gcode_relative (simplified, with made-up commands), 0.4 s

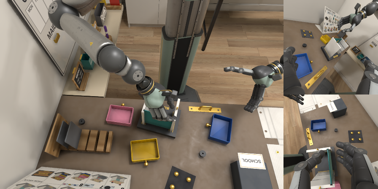R 426 -219 1034, 27 51 -82, 87 -49 -2, 30, tips 0 -25 145, 23 23 147, 0 23 147, -23 23 146. L 378 73 1023, 21 -91 -35, -80 -37 48, 126, tips 0 94 132, 23 -93 134, 0 -93 134, -23 -93 134. Base. Camera 703 -350 1661, -51 5 -86, 16 99 -3

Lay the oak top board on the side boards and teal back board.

T1 G91 G1 X-13.8 Y-80.0 Z-16.1 A-2.5 B3.6 C-8.5 S29.9
T2 G91 G1 X0.6 Y0.3 Z-0.2
